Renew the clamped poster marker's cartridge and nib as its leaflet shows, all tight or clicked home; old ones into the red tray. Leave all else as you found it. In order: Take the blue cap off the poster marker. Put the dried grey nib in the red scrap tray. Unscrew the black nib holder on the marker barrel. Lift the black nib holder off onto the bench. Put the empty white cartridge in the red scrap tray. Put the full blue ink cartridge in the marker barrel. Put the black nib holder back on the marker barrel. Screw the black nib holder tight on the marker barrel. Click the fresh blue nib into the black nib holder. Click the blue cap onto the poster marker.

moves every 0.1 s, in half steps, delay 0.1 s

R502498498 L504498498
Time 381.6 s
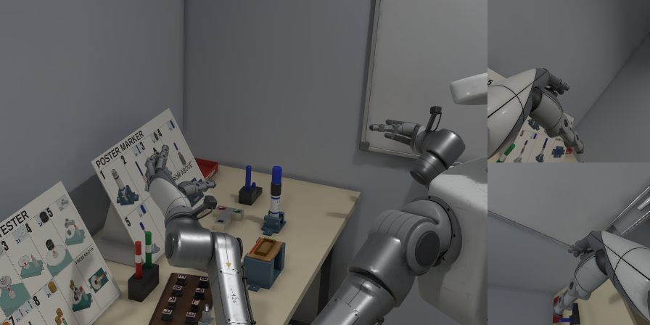C524 R600691755414502551549531581104t509490633i525612635m507613635r489613631e679754697 L477675640536497593587538468103t509510633i525388635m507387635r489387631e519727516

R502496500 L504494498
R504486500e500486500 L502484500e498486502
R504472500e502472498 L502472500e498472502
R504460498e500460498 L504460498e500460502
R504452498e496456502 L504450498e498458504
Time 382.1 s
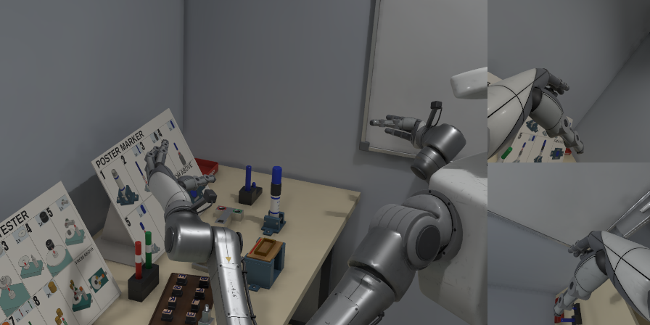C524 R600687755414502551549531581104t509490633i525612635m507613635r489613631e679751698 L477671640536496593587538468103t509510633i525388635m507387635r489387631e518724516

R502444498e493452507 L504442500e493454505
R502448500e495452507 L502446500e493456505
R502454500e498456502 L502454498e498458504
R504456498e500458498 L504456498e500458502
R504456498e500458498 L504456498e500458502
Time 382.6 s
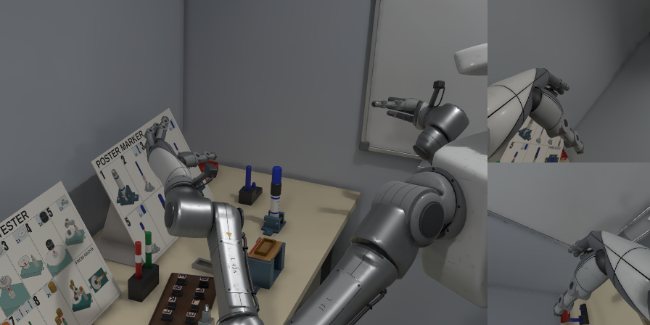C524 R600674755414502551549531581104t509490633i525612635m507613635r489613631e678738699 L477658640536497593587538468103t509510633i525388635m507387635r489387631e518713517

R504458498e502458498 L504456498e498458502
R502456500e500458500 L502454500e498458502
R502454500e498456502 L502454500e498456504
R504456500e500458500 L504456498e498458502
R504458498e500460500 L504458498e500460502
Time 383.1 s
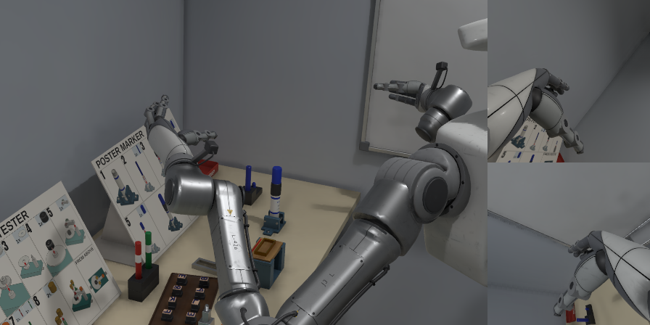C524 R600662755414502551549531581104t509490633i525612635m507613635r489613631e678727698 L477646640536496593587538468103t509510633i525388635m507387635r489387631e518701517

R504460498e500460498 L504458498e498460502
R504464498e502462496 L504462500e500460502
R504472500e509466491 L504472500e502464500
R502486500e507480493 L504484498
hold
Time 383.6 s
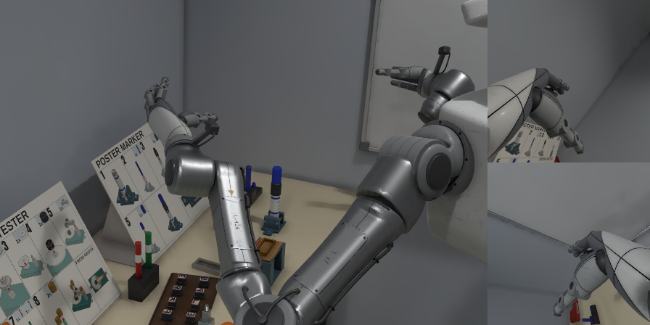C524 R600653755414502551549531581104t509490633i525612635m507613635r489613631e679716698 L477637640536497593587538468103t509510633i525388635m507387635r489387631e518690516

hold
L502496500
hold
hold
B501500504
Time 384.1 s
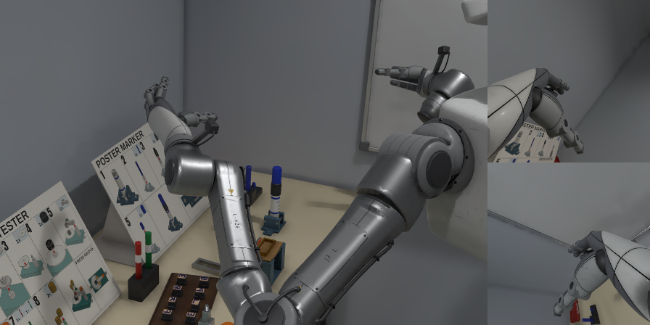C524 R600654755414502551549531581104t509490633i525612635m507613635r489613631e679716697 L477637640536496593587538468103t509510633i525388635m507387635r489387631e519689516

B502499513
B505498525
B507497536
R502498500 B509497547
B511496556
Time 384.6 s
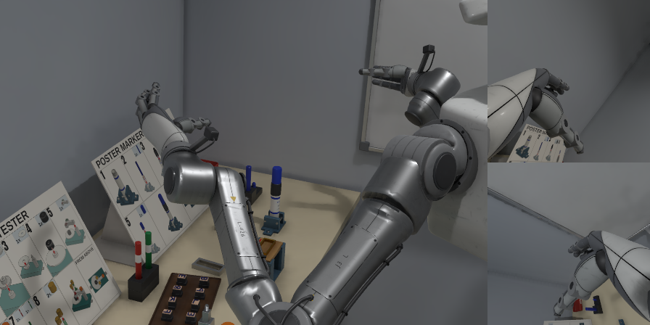C524 R586654753410502544542531585104t509490633i525612635m507613635r489613631e671716702 L473637629528496596589538475103t509510633i525388635m507387635r489387631e523689510

B513496564
B514495571
B515495576
B515495578
B516495579
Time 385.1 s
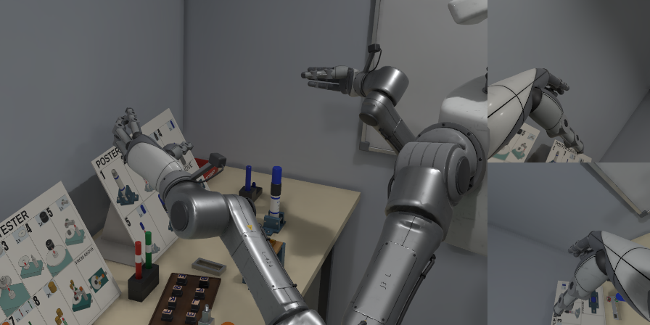C524 R543653742402502519519531593104t509490633i525612635m507613635r489613631e641716713 L466637593503497600593538499103t509510633i525388635m507387635r489387631e544689491

B516495578
B515496574
B513496569
B512496562
B511496554
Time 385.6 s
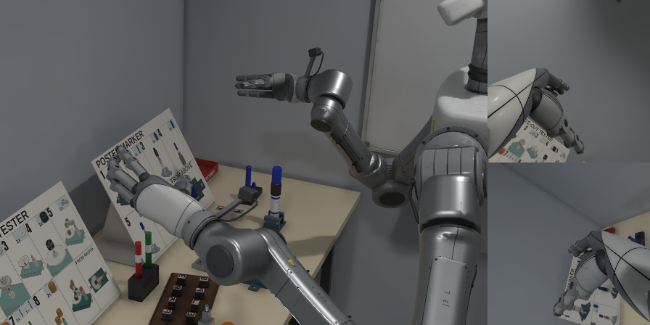C524 R503653718400502492493531595104t509490633i525612635m507613635r489613631e603716717 L469637553475497597589538524103t509510633i525388635m507387635r489387631e572689477

B509497544
B506498534
B504499522
hold
hold
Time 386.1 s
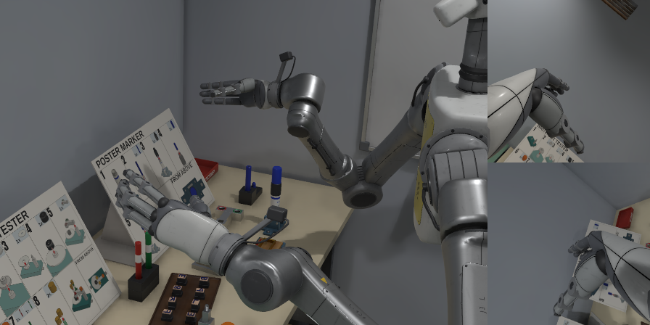C524 R486653703402502480481531593104t509490633i525612635m507613635r489613631e583716714 L474637535463497593586538535103t509510633i525388635m507387635r489387631e589689473

hold
hold
hold
hold
hold
hold
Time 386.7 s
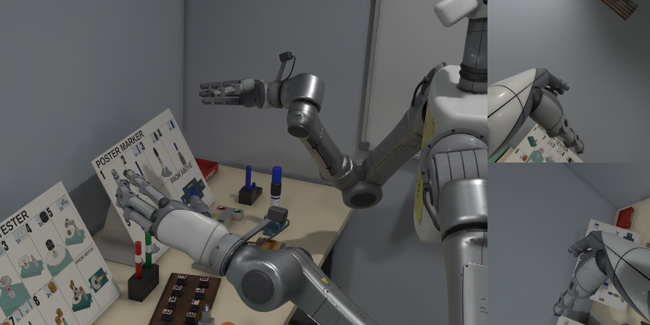C524 R486653703402502479481531593104t509490633i525612635m507613635r489613631e583716714 L474637535463496593586538535103t509510633i525388635m507387635r489387631e589689472

hold
Rr500493501
Rr499465497
Ri501500500r500435471
Rr501444448
Rr503471447
Rr501494474
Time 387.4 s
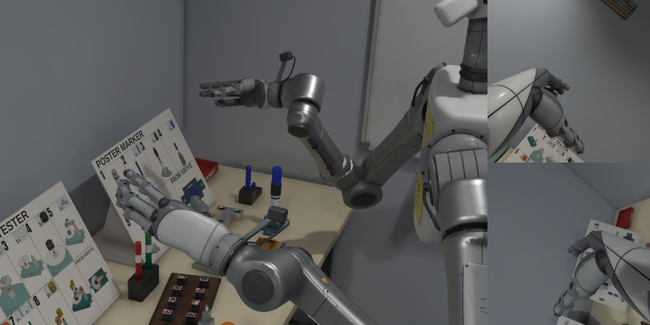C524 R486653703402502479481531593104t509490633i526612635m507613635r489545591e583716714 L474637535463496593586538535103t509510633i525388635m507387635r489387631e589689472

Rr500498493
Rr500500496
R510498513500502496500t501505501i500496501m500497500
R526500535502508486500t501508501i500493501m500493500
R543502558505512478500t502510500i500491500m500491500e502480536
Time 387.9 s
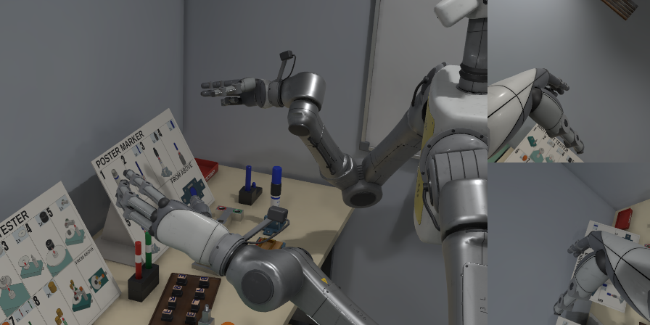C524 R488654705402505480483531593101t509493634i526609636m507611635r489543572e583715715 L474637535463496593586538535103t509510633i525388635m507387635r489387631e589689473

R556508569506516470500t502510500i500490499m500490500e507474545
R564518572506518466500t502510500i500491499m500490500e513476544
R567528566506518466500t502510500i500490500m500489500e520482539
R562536556506518468500t502510500i500490500m500489500e522488533
R552534540505516472500t502510500i500489500m500489500e522492521
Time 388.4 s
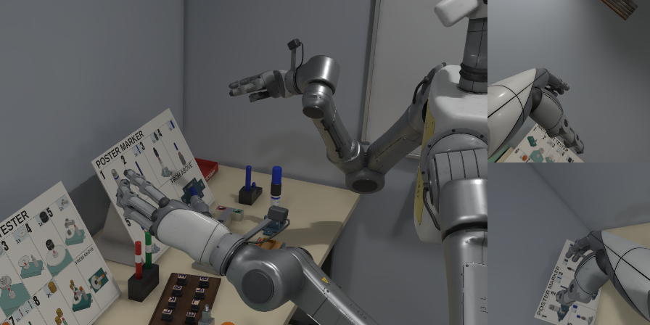C524 R503660723405531496505528596068t512509634i526593635m506594635r489543572e587711725 L474637535463496593586538535103t509510633i525388635m507387635r489387631e589689472

R543532531505512478500t501504500i500495500m500495500e504522468
R539532529504512480500t500503500i500496500m500495500e466564379
R547548526505514476500t500501500m500498500e460572344
R557566525506518470500t501516498i499491499m500491498r500500498e493556372
R566578524506520470500t500501500i500499500m500499500r500500499e530542417
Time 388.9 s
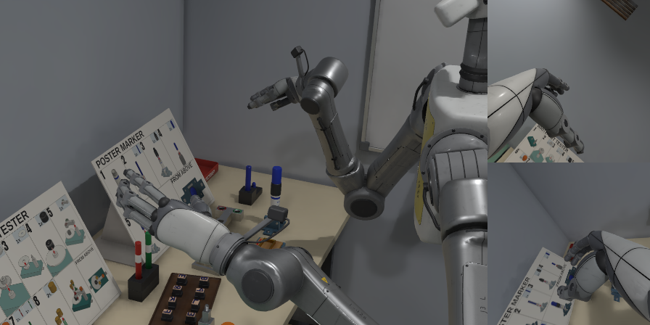C524 R516672731414551508521521595051t513517634i526584635m506585635r489543572e586720708 L474637535463497593586538535103t509510633i525388635m507387635r489387631e589689473

R568584522506520470500t500498500e562536455
R566590518505518472500r500500501e580532475
R561590511505516472500e589526481
R558590507505514474500e589522479
R554588503505514476500e588518474
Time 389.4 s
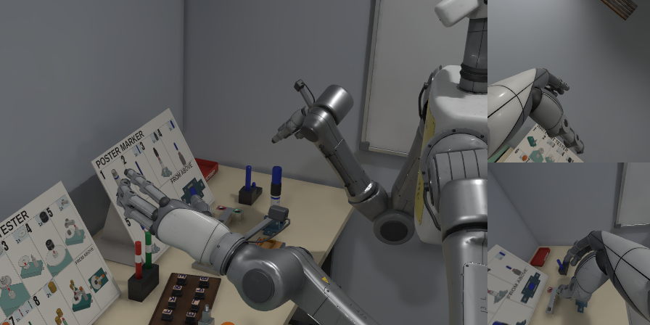C524 R533695736433570523540508591049t513518634i526583635m506584635r489543571e603729695 L474637535463496593585538535103t509510633i525388635m507387635r489387631e589689473

R548576500502512480500e574514475
R538560499502510486500e557508479
R522536501501506492500
R510514501500502496500
hold
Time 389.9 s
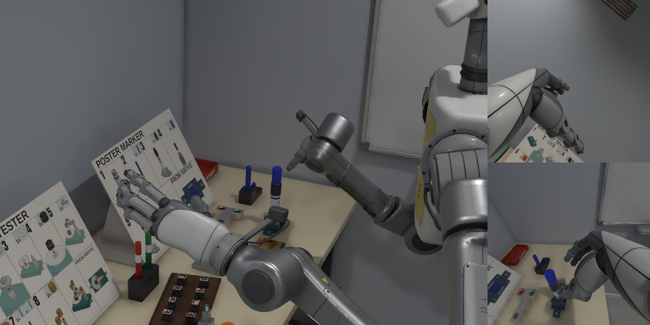C524 R543711736445578530548500588049t513518634i526583635m506584635r489543571e620733689 L474637535463496593586538535103t509510633i525388635m507387635r489387631e589689472

hold
hold
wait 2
R503498504
hold
hold
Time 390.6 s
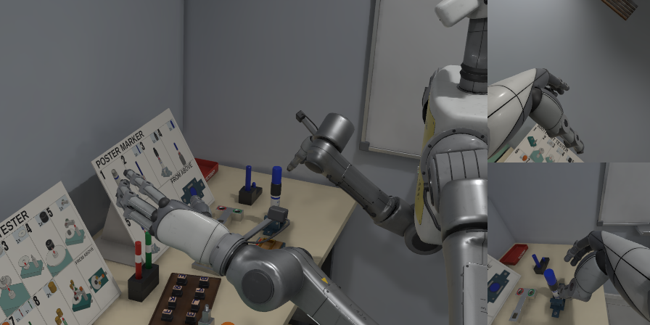C524 R543711736445578530548500588049t513518634i526583635m506584635r489543571e620733689 L474637535463496593586538535103t509510633i525388635m507387635r489387631e589689473

hold
R491514511t500503500i500498500m500497500
R477530521t501505500i500495500m500495500
R471538527m500495500
R469538526t501504500i500495500m500495500
R473534523t500503500i500496500m500495500
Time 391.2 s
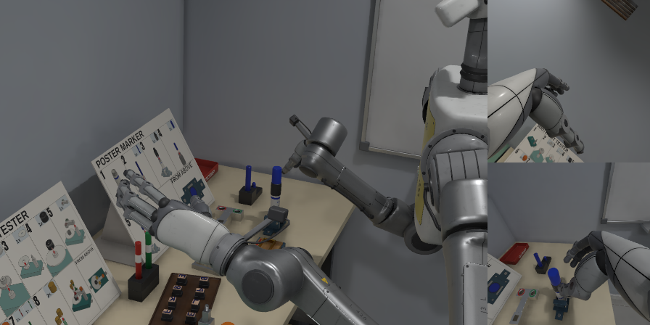C524 R539716740445578530548500588041t514522634i526579635m506579635r489543571e620732690 L474637535463496593586538535103t509510633i525388635m507387635r489387631e589689473

R479526520t500503500i500496500m500495500e499498510
R486518514t500503500i500496500m500495500
R493512509t500503500i500496500m500495500
R498504504t500503500i500496500m500495500
R500500502t501503500i500496500m500495500
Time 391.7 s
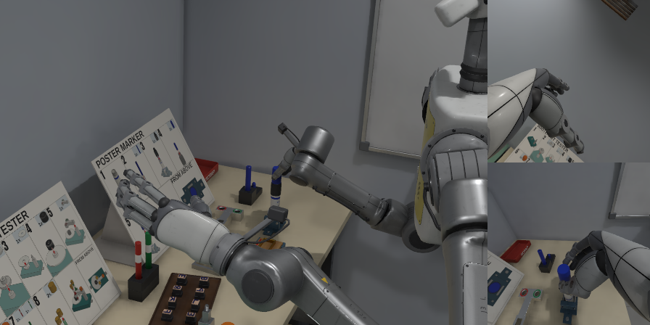C524 R533723744445578530548500588030t515526634i526573635m506572635r489543571e620732691 L474637535463496593586538535103t509510633i525388635m507387635r489387631e589689473

R502500502t501503500i500496500m500495500
Rt501504500i500495500m500495500
Ri499500500m501500500
Rt500501500i500499500m500499499
Rt501514496i499493497m500492496r500500498
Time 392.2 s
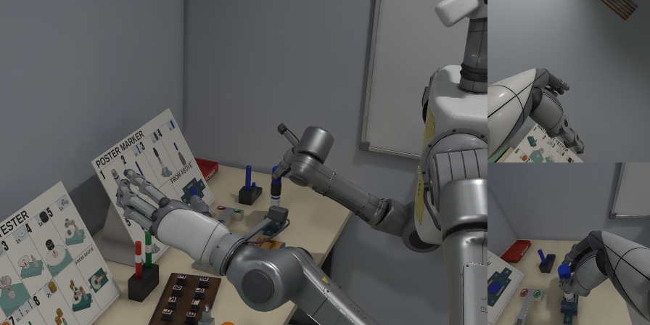C524 R533723744445578530548500588022t515530634i525569636m507567636r489543571e620732691 L474637535463496593586538535103t509510633i525388635m507387635r489387631e589689473

Rt503527491i498485495m499485493r500500497
Rt504535485i497481493m499481491r500500497
Rt504534485r500500497
Rt504534485i497481493m499481491r500500497
R500496502t503534486r500500497
R500492502t503533486r500500497
R500490502t503534486r500501497
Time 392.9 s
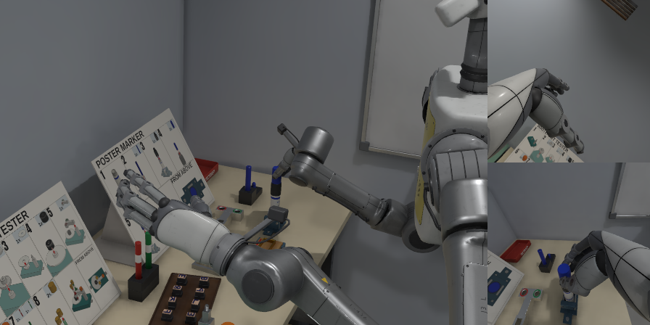C524 R533723744446578530548500588018t516533633i526567635m508566635r489543565e620732691 L474637535463496593586538535103t509510633i525388635m507387635r489387631e589689473

R500486502t504534485r500501497
R500482502t504534485
R502486500t504534485r500501498
R502490500t504534485
R500490502t504534485r500501499
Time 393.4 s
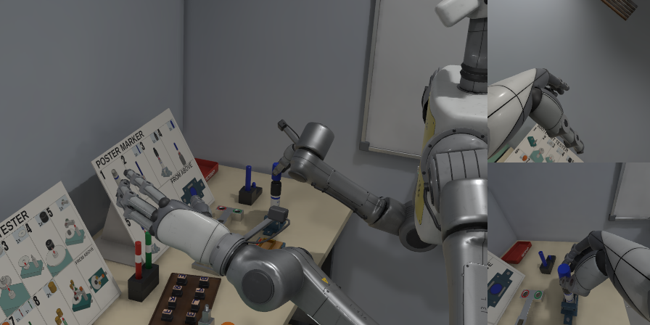C524 R533721744445578530548500588018t516533633i526567635m508566635r489545561e618732692 L474637535463496593586538535103t509510633i525388635m507387635r489387631e589689473

R500490502t504534485r500502499
R502490502t504534485
R502488502t504534485
R502486500t504534486m497480490
R502480500t504534486
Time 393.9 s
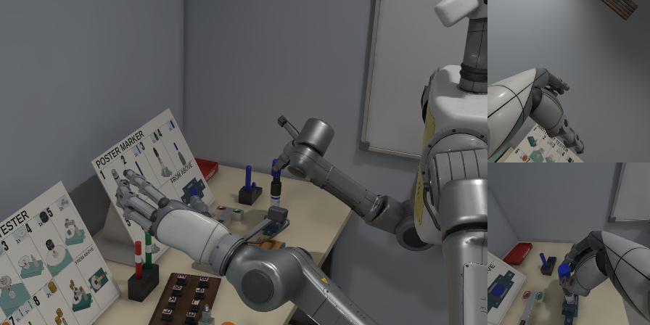C524 R533718744445578530548500588017t516533633i526567635m509566635r489547560e616732692 L474637535463496593586538535103t509510633i525388635m507387635r489387631e589689473

R504478502t504534485e488496513
R504484502t504534486m499481491
Rt504534486m499482491
Rt504534486
Rt504534485
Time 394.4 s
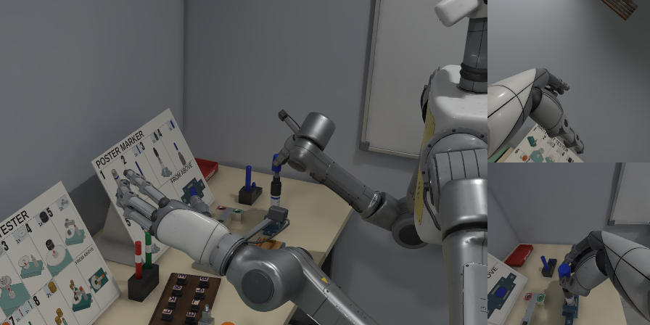C524 R533714744445578530548500588017t516533633i526567635m506565636r489547560e614731694 L474637535463496593586538535103t509510633i525388635m507387635r489387631e589689473

R502498500t503531487i498483494m500483491
R502488502t502527490i498485495m500486493
R506482503t502523492i498487496m500487494
R528494501500496500500t501521493i498488496m499488494
R553518498500494500500t501519494i498489496m500489495
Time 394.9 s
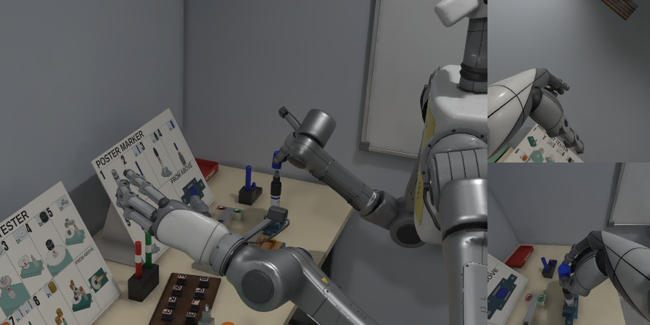C524 R534712744445578530548500588017t516532634i526568635m506565636r489547560e613731694 L474637535463496593586538535103t509510633i525388635m507387635r489387631e589689473

R565552498500494502500t501518494m500490495e603506478
R561580499500494502500t501517495i498490497e622500470
R550596500500492500500t501517495i498491497m500491496e617494466
R538602499500492500500t501517495e603488466
R530606500500492500500t501517495e584486470
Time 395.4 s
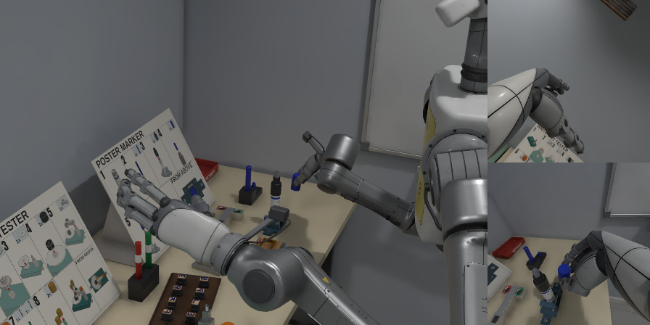C524 R548730743443578526542500591018t515531634i526567635m507565635r489547560e639731688 L474637535463496593585538535103t509510633i525388635m507387635r489387631e589689472

R522604501500492500500t501516495m499492496e567486476
R514588502500494502500t501516495e544488483
R508570501500494502500t501516496i499492498e527492489
R504550500t501516496e515496494
R504532500t501516496m500493497
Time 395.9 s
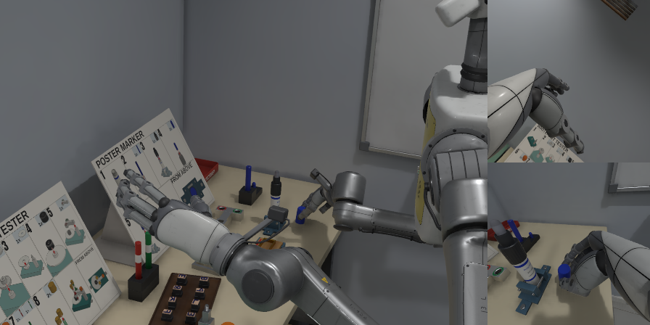C524 R552754743442578523536500593018t515531634i526567635m506564635r489547560e654728683 L474637535463497593586538535103t509510633i525388635m507387635r489387631e589689473

R502516500t501516495
R502508500t501516495
Rt501516496
R502502502t500516496
Rt500516496
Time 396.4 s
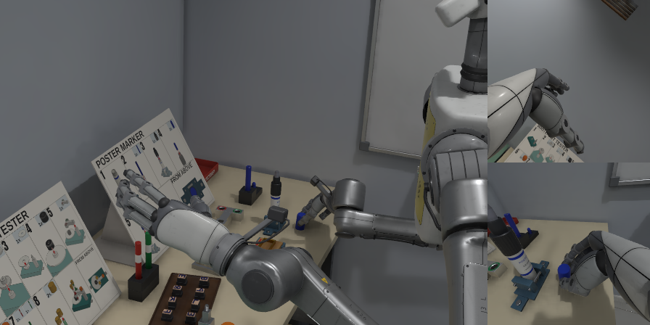C524 R552757743441578523536500593018t515531634i526567636m506565635r489547560e655728682 L474637535463496593586538535103t509510633i525388635m507387635r489387631e589689473

Rt500516495
Rt500512497i499494498m500494498
Rt500504499i500498499m500498499
Rt500499500i500501500m500501500
hold
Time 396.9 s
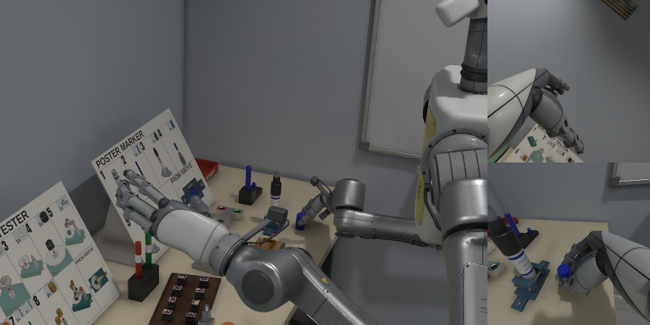C524 R552757743441578523536500593019t515531634i527568635m507565635r489547560e655728682 L474637535463496593586538535103t509510633i525388635m507387635r489387631e589689473

Rt500499500i500501500m500501500
R502496502i500501500m500501500
R502492500t500497500i500503500m500503500
R502484500t499494500i499507500m500509500r500499503
R502476500t499491500i499509500m500512500r500497506
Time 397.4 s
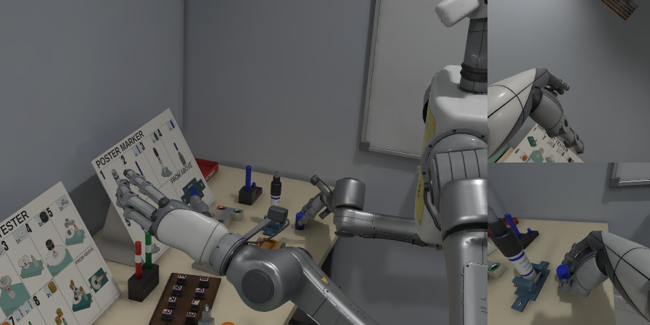C524 R552756743441578523536500593025t515528634i527571636m507568635r489547560e655728682 L474637535463496593586538535103t509510633i525388635m507387635r489387631e589689473

R502470502i499508500m500511500r500497507
R502462502t500497500m500506500r500498507e497500512
R502446502500498500500e496498520
R500438502500496500500t500501500r500500503e493498523
R500456502500496500500e494500515
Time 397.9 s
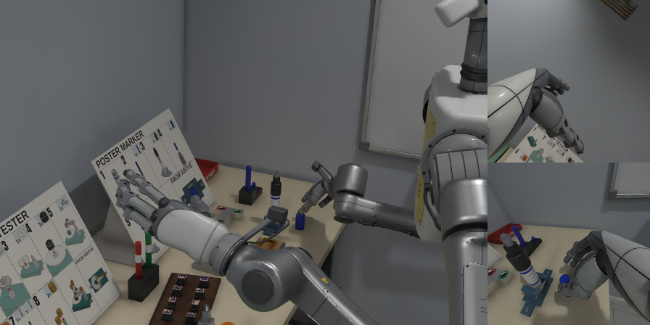C524 R552745743441578522535500594043t514521634i525580636m507580635r489543570e654728684 L474637535463496593586538535103t509510633i525388635m507387635r489387631e589689473

Rr500500501
hold
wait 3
Rt499497501i499505501m500496498
Rt498487502i497515502m499482486
Rt496477500i494525500m499468465
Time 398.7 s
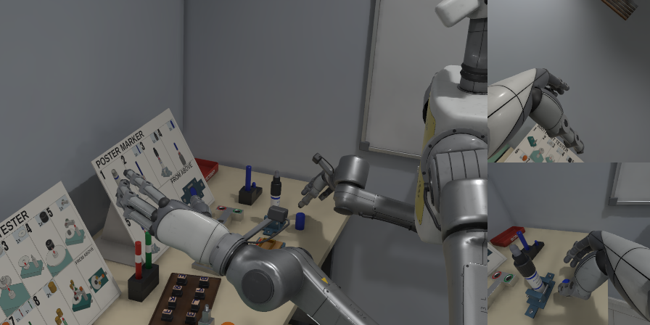C524 R551742743441578521534500594043t514521634i525581636m507579635r489543571e653728686 L474637535463496593586538535103t509510633i525388635m507387635r489387631e589689473

Rt496474498i494525498m500474456
Rt497481497i494516497m501488463
Rm501498484
Rm501499493
Rm500500497
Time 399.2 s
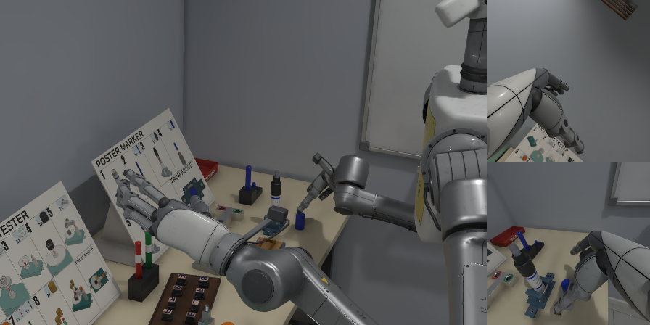C524 R551742743441578521534500594073t509491633i517612634m506547584r489543571e653728686 L474637535463496593586538535103t509510633i525388635m507387635r489387631e589689473

R502492500t501504501i500498501
R498456502498496500500t501508501i500495501
R490418501498492500500t502510501i500492501e471502537
R480402500500492500500t502511500i500490500e454502551
R474406501500492500500t502510500i500490500e437504551
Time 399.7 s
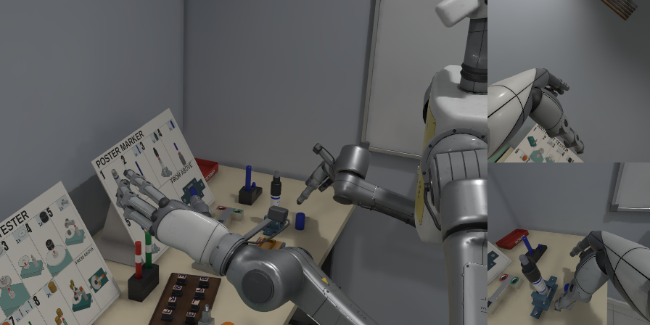C524 R550733743440578519531501595062t510498634i516605636m506547581r489543571e651728689 L474637535463496593586538535103t509510633i525388635m507387635r489387631e589689473

R466426500500492500500t502510500i500490500e430504544
R462448499500494500500t502510500i500490500e433504536
R476472501t502510500i500490500e457500521
Rt502510500i500490500e485500508
Rt499500500i500499500
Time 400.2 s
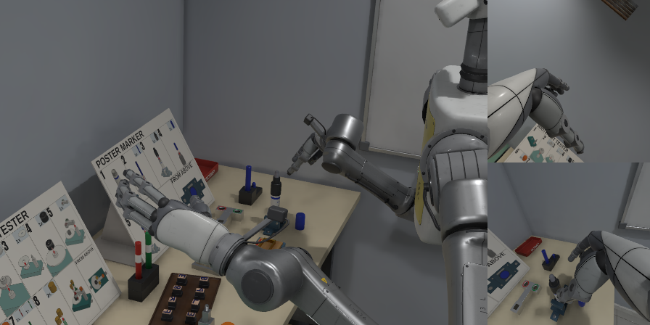C524 R542716743439578516526500597038t513514634i517588636m506547581r489543571e635729699 L474637535463497593586538535103t509510633i525388635m507387635r489387631e589689473

Rt500505499i500494499m500500498r500500499
Rt500498500i500497500m500500499r500500501
Rt500502500i499496500r500500501
Rt500499500i500499500m500500501
R500502502t501508499i501492498m500500499r500500499
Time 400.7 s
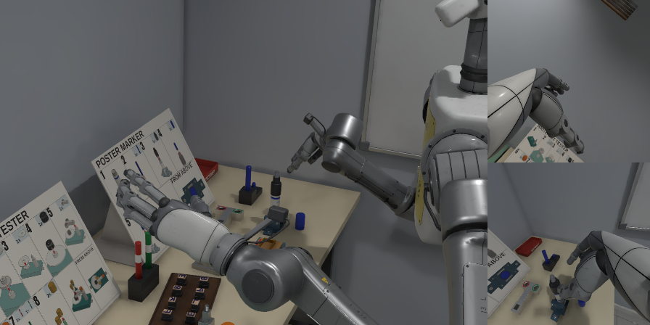C524 R542715743439578516526500597030t513518634i516581636m506547579r489543572e635729700 L474637535463496593586538535103t509510633i525388635m507387635r489387631e589689473

R487514505t500502500i500496500m500500501r500500499
R471526509t501504500i500497500
R465530510t500502501i499498501m500500501
R469528510500498500500t501503500i500496500r500500501
R479522508t501504500i500496500
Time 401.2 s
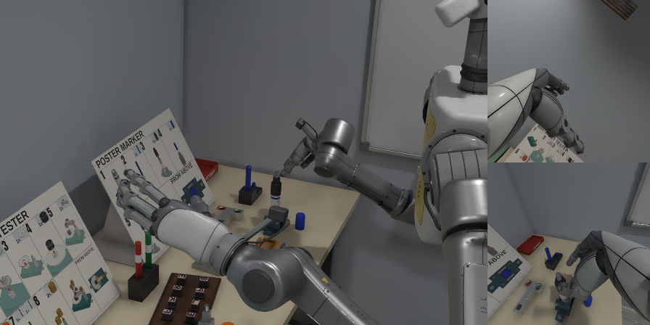C524 R536720744439578516526500597022t514523634i517576635m507547580r489543571e632730699 L474637535463497593586538535103t509510633i525388635m507387635r489387631e589689473

R489512505500500500500t501504500i500495500
R496504502i500495500
Rt501503500i500495500
Rt501504500i500495500
R502500502i500495500
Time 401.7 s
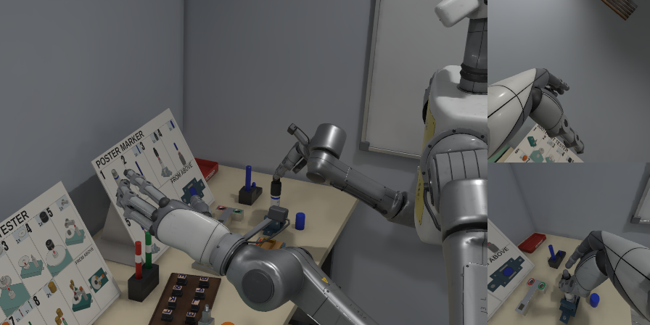C524 R533724745440578516525500597014t515528634i517570636m507547580r489543572e630730699 L474637535463496593586538535103t509510633i525388635m507387635r489387631e589689473

Rt500504500i500495500
Rt500503500i500494500
Rt501504500i501494500
Rt501504500i501494500
Ri500499499
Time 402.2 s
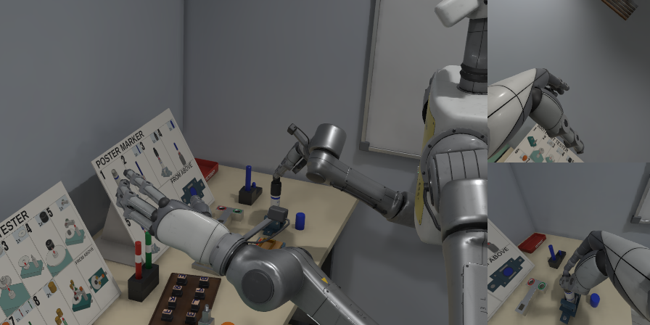C524 R533724745440578516525500597005t516534634i517562636m507547580r489543572e631730699 L474637535463496593586538535103t509510633i525388635m507387635r489387631e589689473

Rt501504500
Rt500506499i501490497r500500499
Rt501518493i504476491m500500497r500500497
Rt503530487i507464483
Rt504533484i507462479m500500496r500500497
